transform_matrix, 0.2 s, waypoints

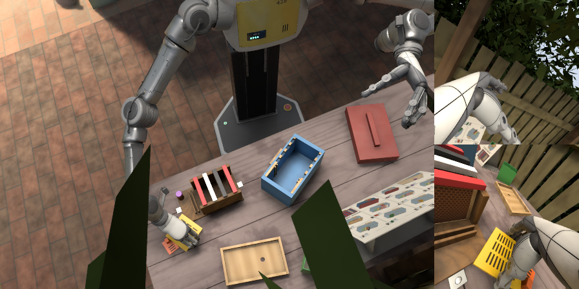R 650 -479 18, -5 0 -100, 75 66 -4, 99, tips 9 -7 134, 25 108 135, 6 110 135, -11 107 131. L 622 149 594, 42 -85 -30, -91 -40 -13, 104, tips 9 10 133, 25 -112 135, 6 -113 135, -11 -113 131. Base. Camera 1016 -275 1405, -45 0 -90, 22 97 -11
right matrix: -0.660 0.750 -0.047 0.650 0.751 0.660 -0.002 -0.479 0.029 -0.036 -0.999 0.018; gripper: 0.099; thumb: 0.009 -0.007 0.134; index: 0.025 0.108 0.135; middle: 0.006 0.110 0.135; ring: -0.011 0.107 0.131
left matrix: 0.009 -0.906 0.423 0.622 -0.331 -0.402 -0.854 0.149 0.944 -0.133 -0.304 0.594; gripper: 0.104; thumb: 0.009 0.010 0.133; index: 0.025 -0.112 0.135; middle: 0.006 -0.113 0.135; ring: -0.011 -0.113 0.131
base: 0.000 0.000 0.000

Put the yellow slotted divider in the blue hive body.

right matrix: -0.660 0.750 -0.052 0.644 0.751 0.660 -0.004 -0.484 0.031 -0.042 -0.999 0.018; gripper: 0.085; thumb: 0.009 0.000 0.135; index: 0.025 0.104 0.136; middle: 0.006 0.108 0.136; ring: -0.011 0.106 0.131
left matrix: 0.010 -0.906 0.423 0.623 -0.333 -0.401 -0.853 0.149 0.943 -0.132 -0.305 0.594
